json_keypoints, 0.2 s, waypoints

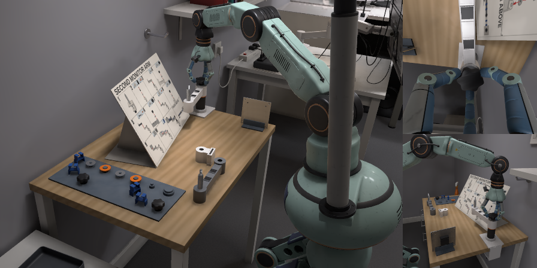R 543 -348 933, -1 0 -100, 92 -39 -1, 42, tips 0 -28 146, 26 15 146, -25 15 146. Base. Camera -130 1076 1529, 37 -80 -48, -90 -44 5
{"arm": {"points": [543.7, -348.0, 1052.9, 514.4, -335.6, 933.1, 571.4, -360.0, 932.7], "thumb": [0.0, -28.1, 146.2], "index": [25.6, 14.7, 145.9], "middle": [-25.4, 15.0, 145.8]}, "base": [0.0, 0.0, 0.000]}

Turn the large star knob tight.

{"arm": {"points": [543.8, -348.3, 1054.0, 524.4, -335.4, 933.9, 563.1, -362.2, 934.0], "thumb": [0.0, -0.2, 132.6], "index": [-6.7, -3.9, 126.3], "middle": [5.8, -4.6, 126.8]}, "base": [0.0, -0.1, 0.000]}
